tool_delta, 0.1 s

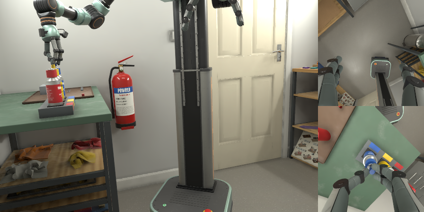R -446 3 1114, 5 100 -8, 83 -9 -55, 5, tips 0 -12 146, 12 9 147, -12 11 147. L 148 -74 731, 0 100 0, -93 0 36, 126, tips 0 75 145, 12 -74 147, -12 -74 147. Base. Camera 1058, -1 20 98, 100 6 0

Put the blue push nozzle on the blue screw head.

R500500500500500500499t500501500i500501500m500501500 L500500500
